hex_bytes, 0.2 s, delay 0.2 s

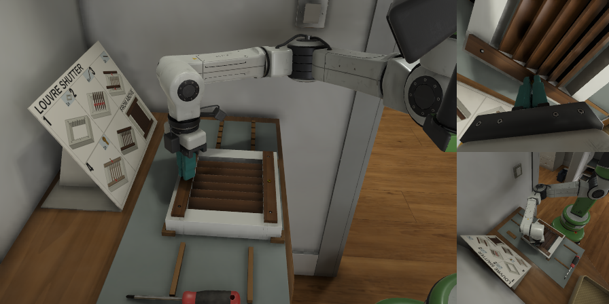R -85 543 721, 0 100 0, 66 0 -75, 8. Base. Camera 617, 1 56 83, 100 -2 0

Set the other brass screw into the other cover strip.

800800800800800800C20800800800
